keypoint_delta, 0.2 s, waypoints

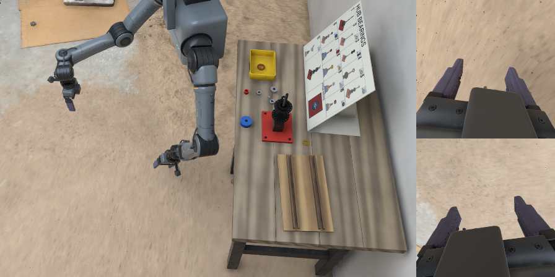R -578 1778 1338, 0 100 0, -5 0 -100, 94. L -143 2045 1133, -41 90 13, 89 37 25, 74. Base. Camera 2153, 4 84 54, 100 -5 0

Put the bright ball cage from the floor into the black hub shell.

R500500500 L583513466545497505531521537 B500500500
